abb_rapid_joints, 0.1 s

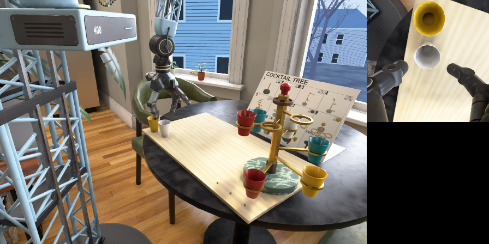R joints -56 56 8 135 27 -14 -20, 250 378 133, 0 0 -100, 59 80 0, 67, tips 0 -46 176, 30 125 157, 0 44 178, -30 125 157. Torso joints 738. Base. Camera 452 -564 513, -11 91 -41, 99 12 -1
MoveAbsJ [-55.9,55.6,7.7,135.4,27.2,-14.0,-20.0], vmax, fine, tool0;
g_MoveTo 67.0;
Set_thumb [0.0,-46.3,175.8];
Set_index [30.3,124.9,156.7];
Set_middle [0.0,44.0,177.8];
Set_ring [-30.3,124.9,156.7];
Set_torso [737.6];
Set_base [0.0,0.0,0.0];

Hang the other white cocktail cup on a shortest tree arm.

MoveAbsJ [-55.4,58.5,8.3,134.1,26.6,-15.7,-19.7], vmax, fine, tool0;
g_MoveTo 68.0;
Set_thumb [0.0,-47.2,175.8];
Set_index [30.3,124.5,157.0];
Set_middle [0.0,44.3,177.8];
Set_ring [-30.3,124.5,157.0];
Set_base [0.0,-0.3,0.0];
